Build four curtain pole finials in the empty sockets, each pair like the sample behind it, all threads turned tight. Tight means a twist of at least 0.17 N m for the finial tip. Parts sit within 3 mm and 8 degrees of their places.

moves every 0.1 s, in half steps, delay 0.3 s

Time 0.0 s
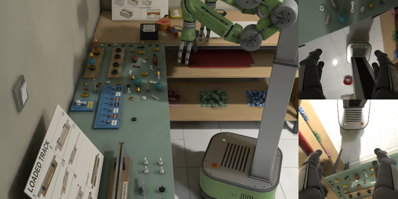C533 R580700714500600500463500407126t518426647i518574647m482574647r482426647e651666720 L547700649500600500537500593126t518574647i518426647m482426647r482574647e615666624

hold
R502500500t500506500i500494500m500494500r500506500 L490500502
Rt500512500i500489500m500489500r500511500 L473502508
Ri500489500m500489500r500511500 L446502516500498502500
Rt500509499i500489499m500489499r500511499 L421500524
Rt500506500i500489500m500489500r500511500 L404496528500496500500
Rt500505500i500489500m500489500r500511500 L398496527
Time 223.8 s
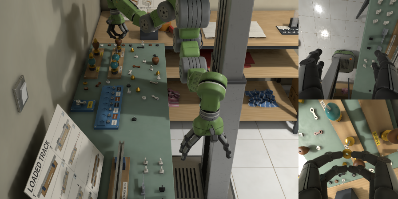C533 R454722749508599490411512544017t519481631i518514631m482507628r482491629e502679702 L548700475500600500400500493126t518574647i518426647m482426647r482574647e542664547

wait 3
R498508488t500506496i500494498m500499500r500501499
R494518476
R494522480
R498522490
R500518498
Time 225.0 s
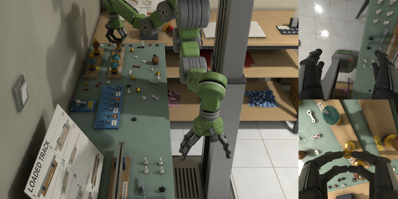C533 R453728745508599490411512544017t519482631i518515631m482506628r482492628e503682700 L548700475500600500400500493126t518574647i518426647m482426647r482574647e542664547

R502554500
R502550500
R502536500t500504498i500495498
R500518500t500501499i500498499
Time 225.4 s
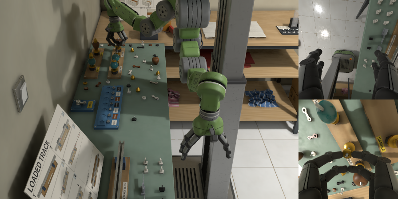C533 R453735745508599490411512544017t519482631i518515632m482506628r482492628e504684699 L548700475500600500400500493126t518574647i518426647m482426647r482574647e542664547

Rt500499500i500501500m500501500r500499500
R502498500t500499500i500502500m500502500r500498500
Rt500498500i500503500m500503500r500497500
Rt500497500i500503500m500503500r500497500
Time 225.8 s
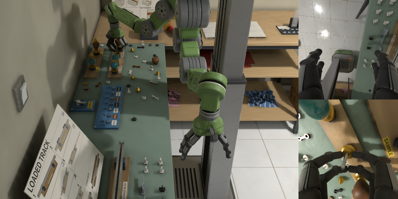C533 R453742745508599490411512544018t519481631i518515631m482506628r482492628e504684699 L548700475500600500400500493126t518574647i518426647m482426647r482574647e542664547

Rt500494500i500507500m500512502r500490502
Rt500497500i500506499m500513502r500489502
Rt500499500i500504499m500511502
Rm500506501
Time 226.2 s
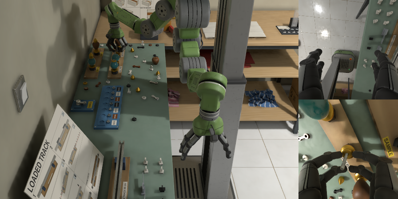C533 R453742745508599490411512544023t519479631i518518632m482509628r482489628e504684699 L548700475500600500400500493126t518574647i518426647m482426647r482574647e542664547

Rm500503501
Rt500501500r500499501
R502496500
R502488500506500504500
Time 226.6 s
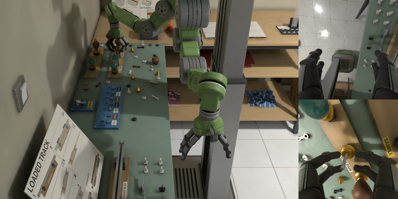C533 R453742745508599490411512544030t519477631i518523631m482522630r482478630e504684699 L548700475500600500400500493126t518574647i518426647m482426647r482574647e542664547

R502478498512500510500
R504472496514500512500
R504472498512500512500
R504482498508500506500
R502492500
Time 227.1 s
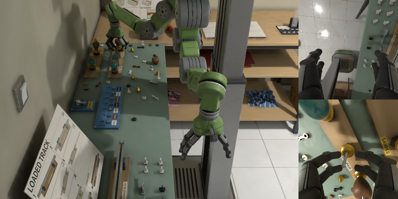C533 R453739745504600495411505545029t519477631i518523631m482522631r482478631e507687695 L548700475500600500400500493126t518574647i518426647m482426647r482574647e542664547

hold
hold
R502480500
R500458496500498502500
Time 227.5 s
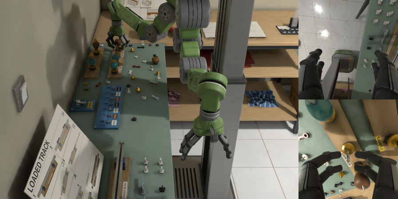C533 R453736745500600500411500545029t519477631i518523631m482522631r482478631e509688694 L548700475500600500400500493126t518574647i518426647m482426647r482574647e542664547

R494442482500488502500
R484442462500472500500
R473456434500454498500
R461472412500438500500
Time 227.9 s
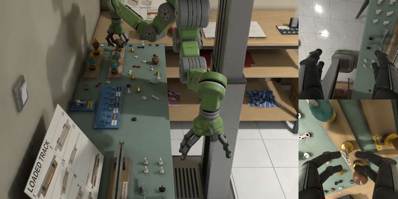C533 R453731744499600500410499543029t519477631i518523631m482522631r482478631e508687694 L548700475500600500400500493126t518574647i518426647m482426647r482574647e542664547

R455482402500430500500
R453484400498426500500
R455486398498426498500
R457486400500426500500
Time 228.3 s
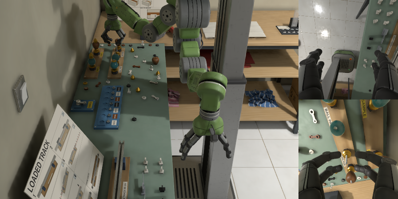C533 R446723730499600501400499509029t519477631i518523631m482522631r482478631e506687688 L548700475500600500400500493126t518574647i518426647m482426647r482574647e542664547

R457490400498426500500
R455494400498428500500
R455500400498428500500
R455508402498428502500
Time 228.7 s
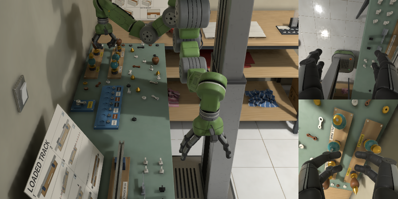C533 R436720708500600501410500456029t519477631i518523631m482522631r482478631e502684680 L548700475500600500400500493126t518574647i518426647m482426647r482574647e542664547

R459532406498430502500
R461554412500436502500
R467570422500444500500
R471576434498452502500
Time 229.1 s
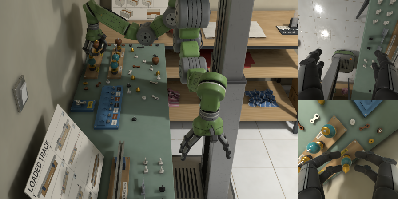C533 R426721687500600500444500417029t519477631i518523631m482522631r482478631e497684673 L548701475500600500400500493126t518574647i518426647m482426647r482574647e542664547

R478564452498464502500
R486546468498476502500
R494522486500488502500
hold
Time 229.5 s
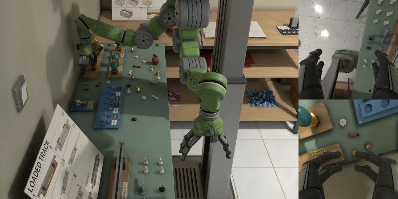C533 R419736672501600500481500402029t519477631i518523631m482522631r482478631e494685667 L548701475500600500400500493126t518574647i518426647m482426647r482574647e542664547

hold
R502500502
hold
R502502502
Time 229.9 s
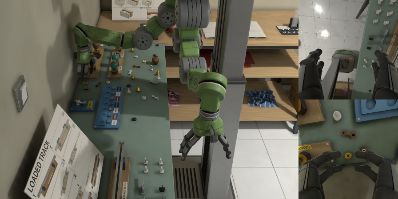C533 R417740668500600500489500401029t519477631i518523631m482522631r482478631e494685667 L548701475500600500400500493126t518574647i518426647m482426647r482574647e542664547

R506514502
R508530502
R508548500
R506554502
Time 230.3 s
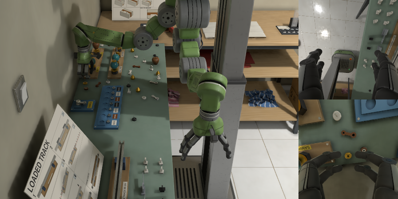C533 R417740668500600500488500401029t519477631i518523631m482522631r482478631e494685667 L548701475500600500400500493126t518574647i518426647m482426647r482574647e542664547

R504546500
R502530502
R500514500
hold
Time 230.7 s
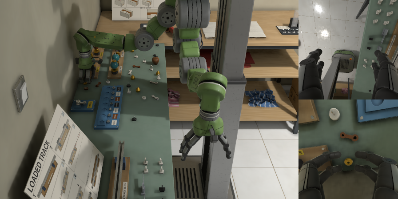C533 R418751669501600500488500401029t519477631i518523631m482522631r482478631e495687667 L548701475500600500400500493126t518574647i518426647m482426647r482574647e542664547

Rr500498500
Rt500503500i500497500m500497500r500502500
Rt500505500i500492500m500495500r500505500
Ri500493500
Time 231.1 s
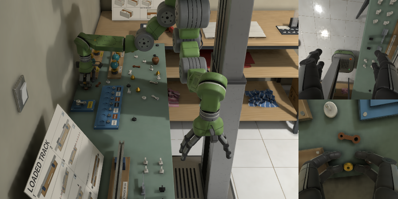C533 R418753668500600500489500401029t519477631i518523631m482522631r482479630e495687666 L548701475500600500400500493126t518574647i518426647m482426647r482574647e542664547

Rt500504500m500495500r500505500
Ri500495500m500500499r500499500
Rt500502500m500501500r500499500
Rt500503500m500501500
R502500502t500504500
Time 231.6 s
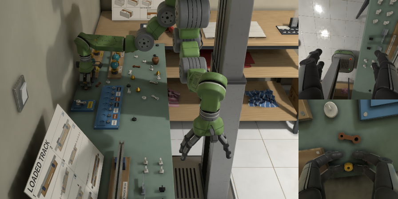C533 R418753668500600500488500401017t519483631i518516631m482518631r482482631e495687666 L548701475500600500400500493126t518574647i518426647m482426647r482574647e542664547

Rt500500499i500498499m500497499r500503499
Rt500501498i500495497m500493497r500507497
Rt500502498i500492496m500491496r500509496
Rt500503498
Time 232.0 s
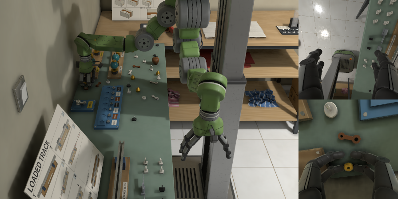C533 R418753668500600500488500401010t519486631i518512631m482519631r482481631e495687667 L548701475500600500400500493126t518574647i518426647m482426647r482574647e542664547

Ri500496498
Ri500499499
hold
hold
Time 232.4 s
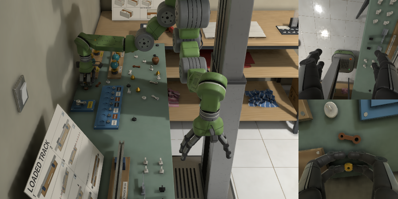C533 R418753668500600500488500401001t519488628i518505627m482517630r482483630e495687667 L548701475500600500400500493126t518574647i518426647m482426647r482574647e542664547

hold
hold
R502500502
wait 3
R502478502
R502452500
R498418496
R498398490
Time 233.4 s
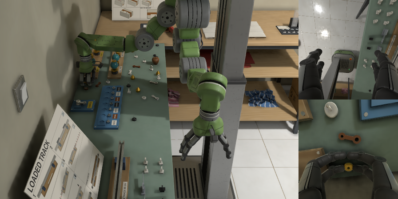C533 R419752669500600500488500401000t519489628i518505626m482517630r482483630e495687667 L548701475500600500400500493126t518574647i518426647m482426647r482574647e542664547

R496386484
R496386480
R498408482
R498436488
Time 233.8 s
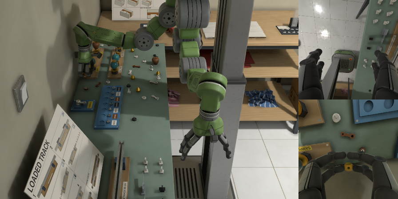C533 R418736667499600500488500401000t519489628i518505626m482517630r482483630e495685666 L548700475500600500400500493126t518574647i518426647m482426647r482574647e542664547

R500466496
R500486500
hold
hold
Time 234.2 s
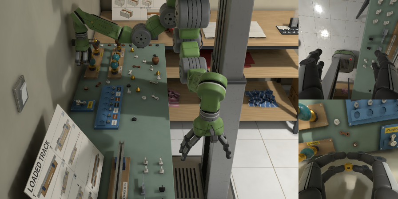C533 R417719664500600500488500401000t519489628i518505626m482517630r482483630e491680665 L548701475500600500400500493126t518574647i518426647m482426647r482574647e542664547

hold
B498494500
B493485500
B488473500
B484462500
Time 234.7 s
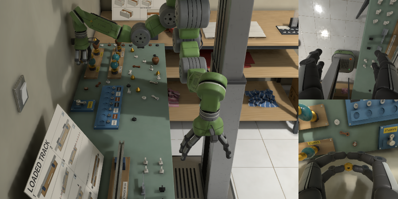C533 R417718664500600500488500401000t519489628i518505626m482517630r482483630e491679665 L548701475500600500400500493126t518574647i518426647m482426647r482574647e543663547

B480452500
B476445500
B474441500
B474439501
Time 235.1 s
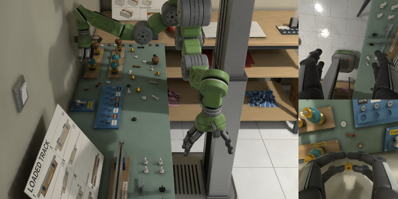C533 R422718676500600500488500401000t519489628i518505626m482517630r482483630e497680680 L553701486500600500400500493126t518574647i518426647m482426647r482574647e549663563

B474439501
B474441500
B476444500
B479450500
